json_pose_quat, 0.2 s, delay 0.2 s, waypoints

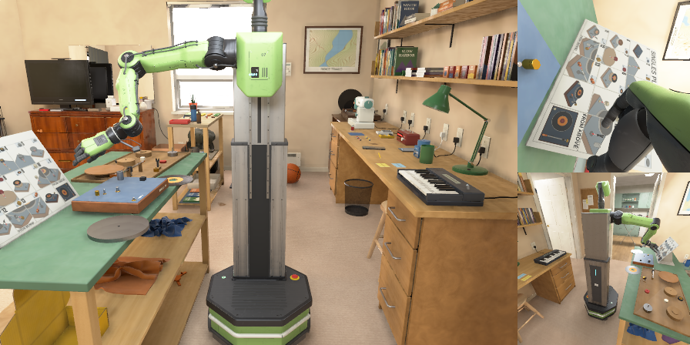R 284 -648 155, -32 -72 -62, 90 -43 4, 28, tips 15 17 124, 15 77 126, 6 44 75, -10 40 66. Base. Camera 1564 0 475, -96 0 -27, 0 100 0
{"arm": {"position": [0.284, -0.648, 0.155], "rotation": [0.246, 0.766, 0.472, -0.360], "gripper": 0.028, "thumb": [0.015, 0.017, 0.124], "index": [0.015, 0.077, 0.126], "middle": [0.006, 0.044, 0.075], "ring": [-0.010, 0.040, 0.066]}, "base": [0.000, 0.000, 0.000]}

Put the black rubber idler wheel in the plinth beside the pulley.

{"arm": {"position": [0.285, -0.647, 0.156], "rotation": [0.246, 0.764, 0.471, -0.366], "thumb": [0.015, 0.016, 0.124], "index": [0.015, 0.077, 0.125], "middle": [0.006, 0.044, 0.074], "ring": [-0.010, 0.040, 0.067]}, "base": [-0.065, 0.008, -0.245]}
